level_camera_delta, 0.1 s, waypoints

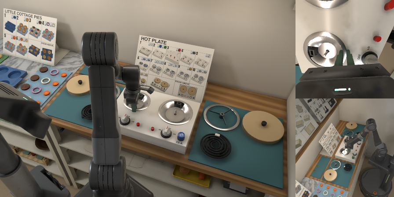R -75 937 867, 0 100 0, -18 0 -98, 11. Base. Camera 1019, -1 71 71, 100 1 0

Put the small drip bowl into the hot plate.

R499500500500500500514 B501499500
